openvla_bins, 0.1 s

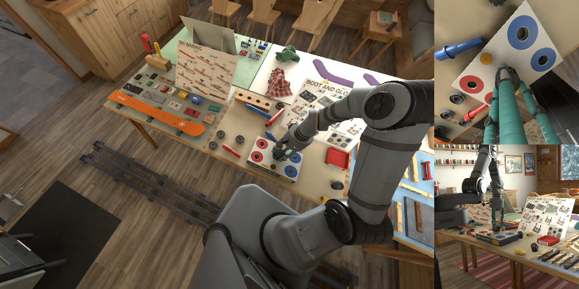R 330 48 785, -8 45 89, 88 46 -16, 54. Base. Camera 826, 0 -43 -90

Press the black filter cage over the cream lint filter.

128 129 129 128 128 128 80 128 128 128
